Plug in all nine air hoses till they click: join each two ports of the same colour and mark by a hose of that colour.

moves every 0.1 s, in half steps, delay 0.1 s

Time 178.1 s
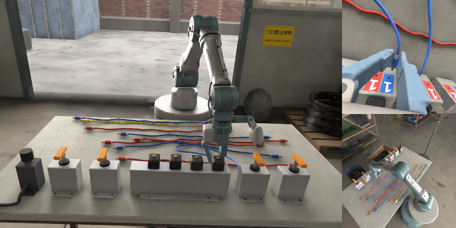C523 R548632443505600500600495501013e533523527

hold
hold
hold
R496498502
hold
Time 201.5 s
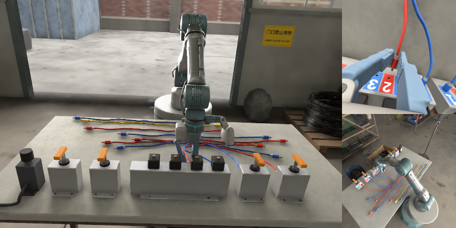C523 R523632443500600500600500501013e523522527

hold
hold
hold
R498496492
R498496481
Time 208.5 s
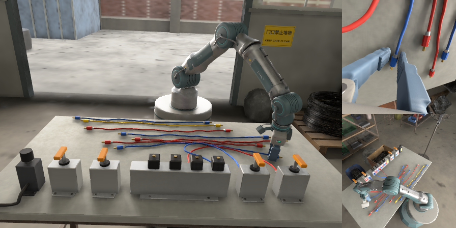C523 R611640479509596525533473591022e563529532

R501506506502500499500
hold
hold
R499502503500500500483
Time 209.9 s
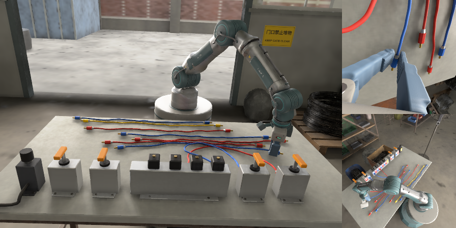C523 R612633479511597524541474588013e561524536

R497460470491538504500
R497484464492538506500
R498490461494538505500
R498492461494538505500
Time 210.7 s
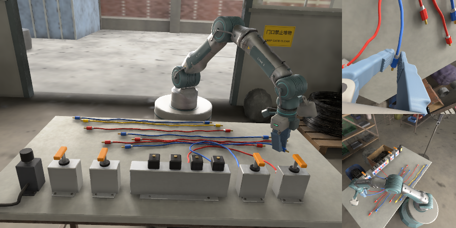C523 R611625464511599508581486556013e560524535

R496492462494538507500
R497494464494538507500
R497494464495538509500
R497494464497538508500
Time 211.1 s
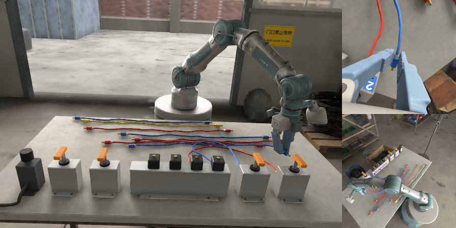C523 R611624456507600503594492533013e562528532

R496498462497538508500
R494514459499534507500
R496530458499528507500
R498538466498520505500
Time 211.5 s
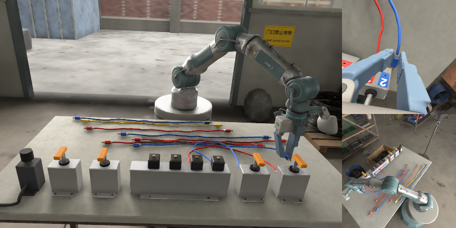C523 R610626448502600501600498508013e564536527

R497534475499512503500
R499518487
hold
hold
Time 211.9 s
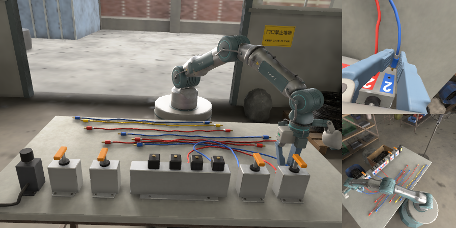C523 R610632443500600501600500501013e566541523

hold
hold
hold
hold
R496496491
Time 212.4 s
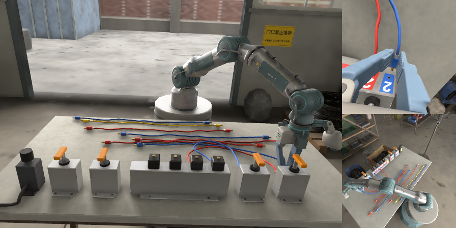C523 R610632443500600500600500501013e566541523

R495496480
R495496474
R495496476
R496496478497500499500
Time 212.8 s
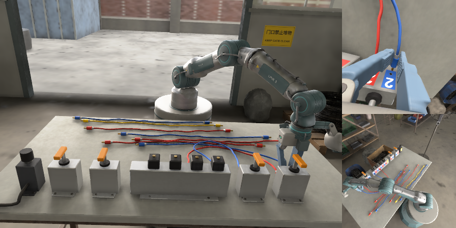C523 R610632439500600501600500501013e566546520

R497496479
R498496481
R499496483
hold
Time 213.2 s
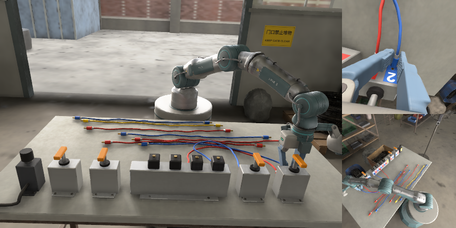C523 R610632435500600500600500501013e566551518

R498498490
hold
hold
R499498487496500500500
R498498481
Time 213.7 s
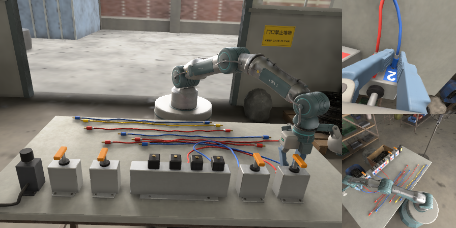C523 R610632435500600500600500501013e566552517

R499498474
R497498470
R498498472
hold
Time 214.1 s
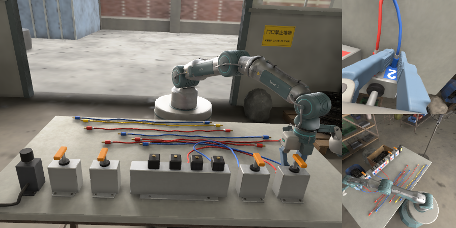C523 R610632433500600501600500500013e567556516

hold
R498498490497500499500
R500498500500500500500
R499498503
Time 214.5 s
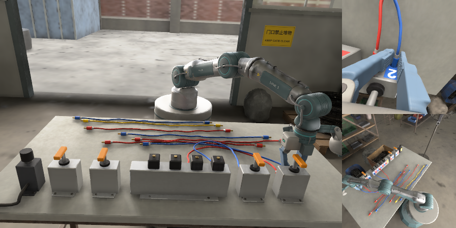C523 R610632433500600501600500500013e567556516

R498498501500500500510
R498498501500500500503
R498496501
R498480505499504498500
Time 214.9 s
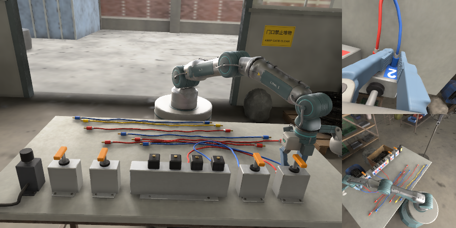C523 R610632433499600501600501500016e567556516

R494460511499508498500
R472444526498518496500
R445444538497528495506
R416460547498534492500
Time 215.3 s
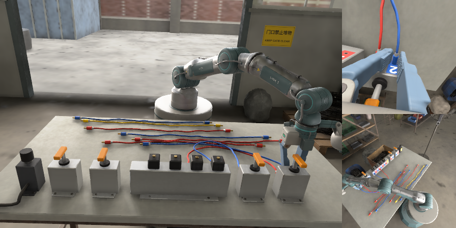C523 R607625436501600501600499491016e562542521

R401484548499534494500
R395500548499532494500
R393500549497532495500
R391498550497532495500
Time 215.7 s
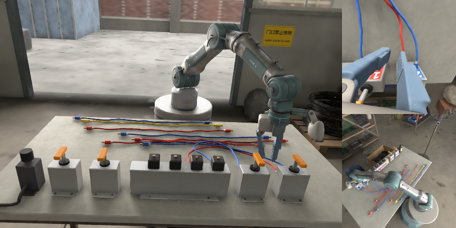C523 R588622445506600498595494469022e549523531

R391500550498534496500
R392500547498534496500
R392500547498532496500
R392500547497532495500
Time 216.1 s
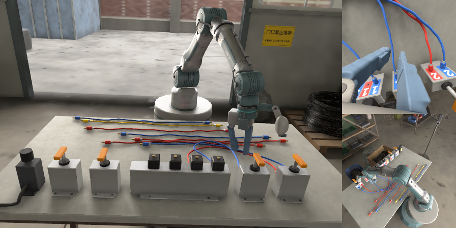C523 R567622454509599495584489448022e538512540

R392500547496532495500
R392500547497532497500
R393500549497534497500
R392500547497534497500
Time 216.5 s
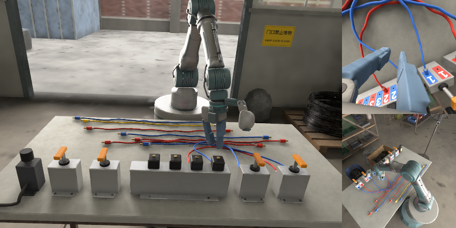C523 R545623463511599490570485430022e528505550

R392500547495532498500
R392500547495532498500
R392500547495532498500
R392500547496534500500
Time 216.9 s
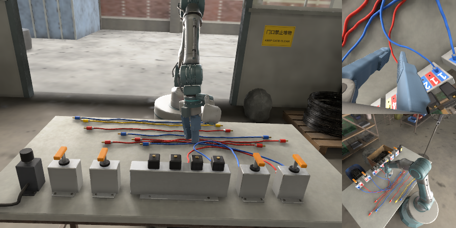C523 R523623472511598483552480417022e520501559

R394504547496534500500
R395508548496534500500
R395516548496532500500
R398524547494532501500
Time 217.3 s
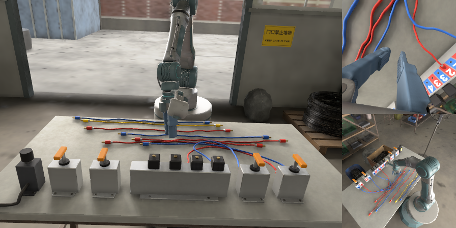C523 R502625481508597477530476408022e513499565

R406530543494530501500
R426526534496524502500
R450520525498516501500
R477510513
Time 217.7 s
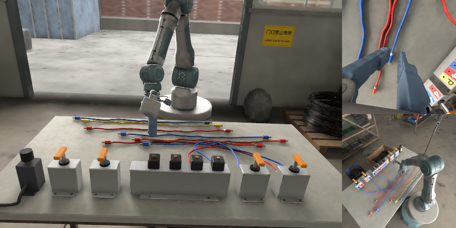C523 R484630489504596473512472405022e508499566

hold
hold
hold
hold
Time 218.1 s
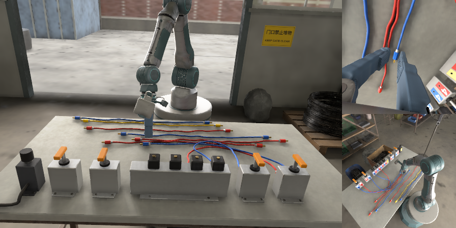C523 R482631490504596473511472405022e507499566

hold
R504498500
hold
hold
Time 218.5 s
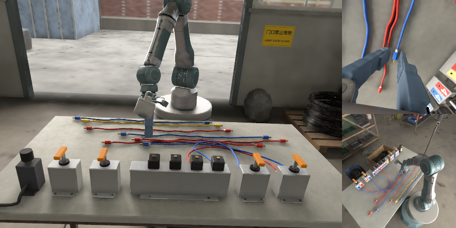C523 R483631489504596473511472405022e507499566

hold
R503500501505500502500
R502500499510500502500
R502502495516498501500
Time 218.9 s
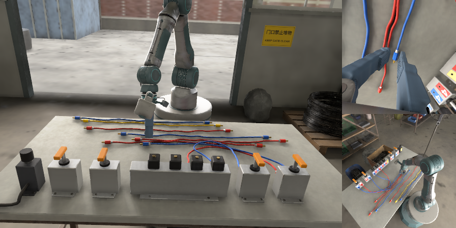C523 R483632489503597476511476404022e508500564

R502504495521496502500
R501506493523496503500
R502506495524496504500
R502508495521498503500
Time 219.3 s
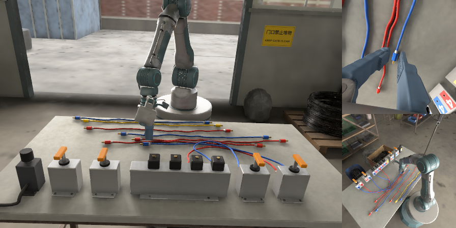C523 R483633488502600491514491401022e507503558

R502512495519498502500
R501518497512498501500
R502526499
R501528502
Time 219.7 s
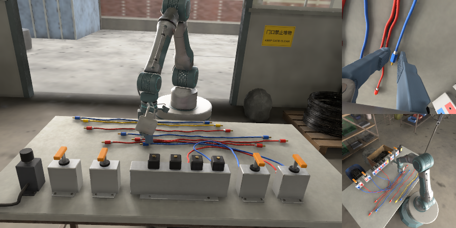C523 R483637487500600500515500401022e506506551

R503524501
R504514498
R503504492
R503498488
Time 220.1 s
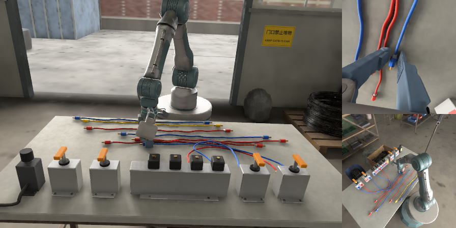C523 R483641486500600500515500401022e505508549

R503498488498500501497
R503496492496500500500
R502498495488500499500
R502498495481500498500
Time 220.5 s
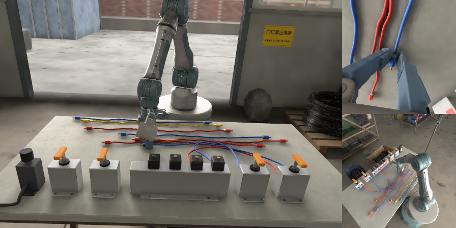C523 R483641484501600497515497401019e505508548

R503498492476500496500
R505498491474500496500
R503496492474500496500
R503496492479500497500
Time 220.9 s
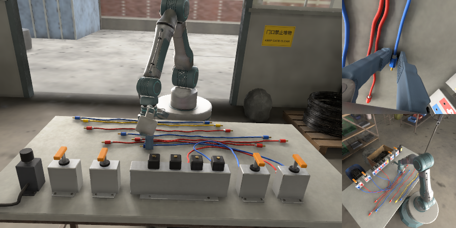C523 R484641482503598480515479403019e505505553

R500498496484500499500
R501500497
R503504501
hold
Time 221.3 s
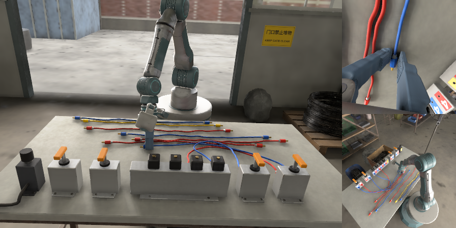C523 R484641481504596473515473405019e504505554

hold
R502504499
R502504499499500498482
hold
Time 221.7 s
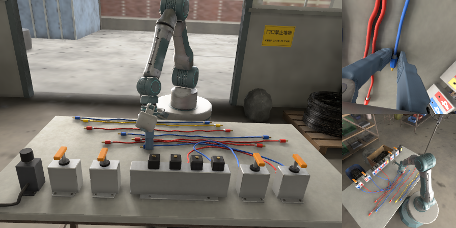C523 R484641481504596473515473405019e504505554

R503504501498500501500
hold
R503502501
hold
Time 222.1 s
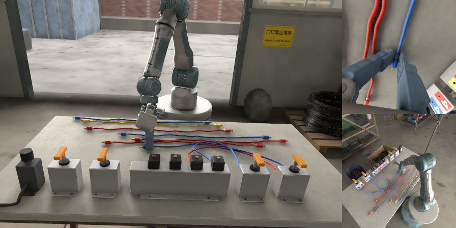C523 R484641481504596473515472405013e504505554

hold
hold
R503484501502496499500
R504464500502490499500
R512436497503478501500
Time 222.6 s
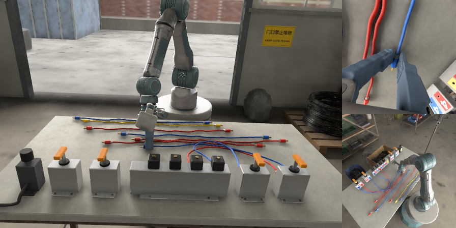C523 R484638481505596473517473405013e505504556

R521422493505468502500
R535434480508462503500
R544462471508462503500
R552486465507460501500
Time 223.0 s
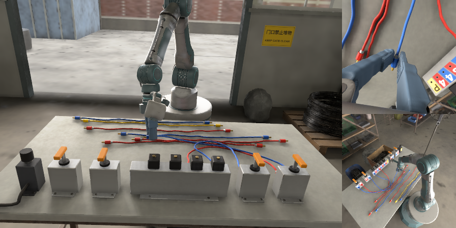C523 R490626477509597479540478411013e509502559

R554492464505460502500
R557494465505460502500
R557494465506460504500
R557494465506460504500
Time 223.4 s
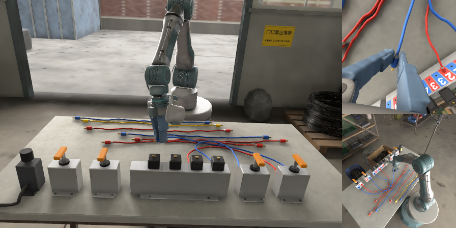C523 R501625470511598487564483425013e512505552

R556494463504460505500
R554494464504460505500
R554494464504460505500
R554494464503460505500
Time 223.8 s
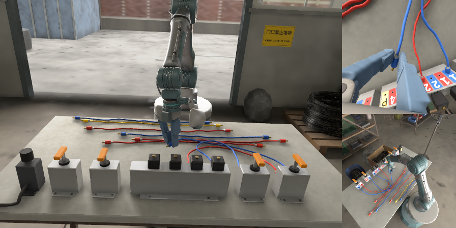C523 R512625462510599494583488445013e516508545

R554494464503460505500
R554494464503460505500
R553494462503460505500
R553494462501462506500
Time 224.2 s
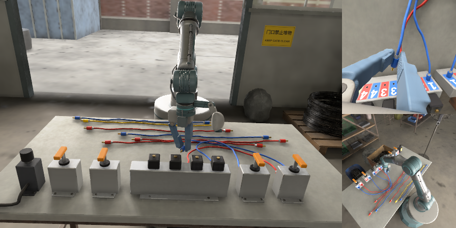C523 R522624455507600498595493471013e521512539

R550498461501462506500
R541514459501466506500
R527532459500470504500
R515538465499478503500
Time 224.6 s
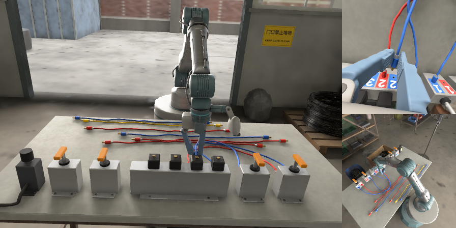C523 R531627446503600500600497495013e526519531

R505534473498486501500
R500520487
hold
hold
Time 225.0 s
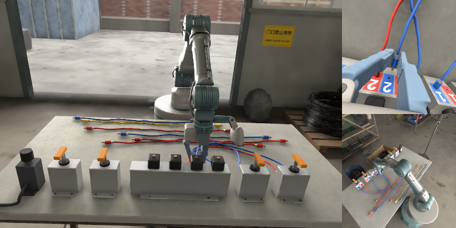C523 R532632442502600500600498501013e526523527

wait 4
R499498503
hold
hold
R499496503
hold
hold
R499496489
